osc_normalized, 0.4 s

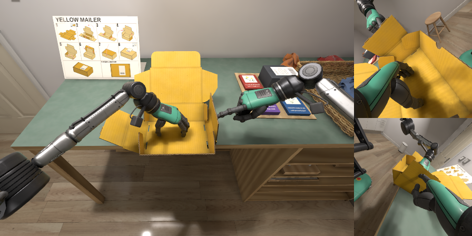R 487 -219 908, 1 18 -98, 3 98 18, 0, tips 30 83 88, 28 142 99, 5 40 64, -10 38 59, -27 36 55. L 492 21 836, 1 -1 -100, -1 100 -1, 74, tips 15 -1 124, 21 -91 125, 4 -89 125, -12 -93 122, -28 -93 108. Base. Head 0 41. Camera 126 0 1317, 68 0 -73, 0 -100 0

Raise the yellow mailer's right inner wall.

[-0.029, -0.120, -0.055, 0.045, -0.005, -0.080, 1.00, 0.000, 0.000, 0.000, -0.021, 0.023, -0.026, 0.000, 0.000, 0.000, 0.000, 0.000, 0.000, 0.000, 0.000, 0.000, 0.000, 0.000, 0.000, 0.000, 0.000, 0.000, -0.54, 0.000, 0.000, 0.000, 0.000, 0.000, 0.000, 0.000, 0.000, 0.000, 0.000, 0.000, 0.000, 0.000, 0.000, 0.000, 0.000, 0.000, 0.000, 0.000, 0.000]
